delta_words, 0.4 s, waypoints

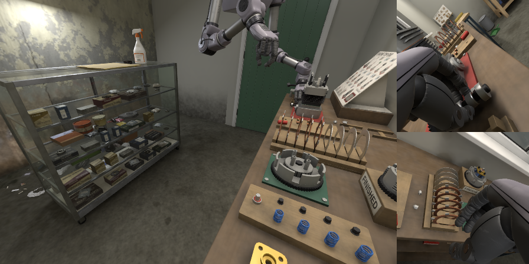R 264 56 717, 0 100 0, 55 0 -84, 24, tips 15 27 124, 22 66 126, 5 66 125, -11 41 66, -27 38 60. L 632 320 1014, -4 91 -41, 53 37 76, 11, tips 15 -35 123, 22 -62 125, 5 -60 125, -11 -40 63, -27 -38 57. Base. Camera 1143, 0 46 89, 100 -1 0

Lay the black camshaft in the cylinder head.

R right 0 open 1t500499500i500500500m500501499r500500500l500500499 L up 7 close 11t504471486i499516494m500516493r500499495l500499497 B500500500
